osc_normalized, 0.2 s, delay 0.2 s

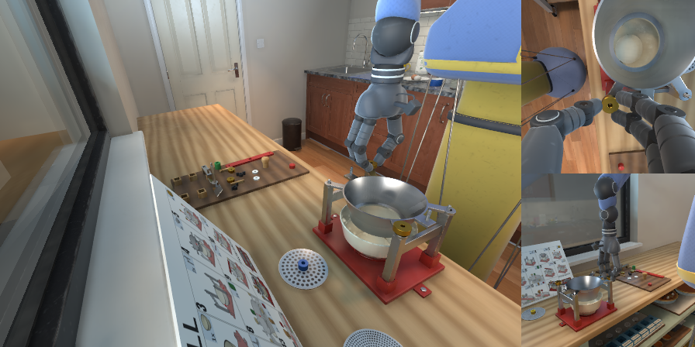R 533 -53 176, 0 0 -100, 96 -27 0, 15, tips 0 -20 176, 15 20 177, -15 16 177. Base. Camera 1030 261 455, -44 -75 -49, -84 54 -6

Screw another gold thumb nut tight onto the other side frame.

[0.008, 0.005, 0.001, 0.001, 0.003, -0.584, 1.00, 0.000, 0.010, -0.003, 0.000, -0.010, -0.003, 0.000, -0.009, -0.003, 0.000, 0.000, 0.000]
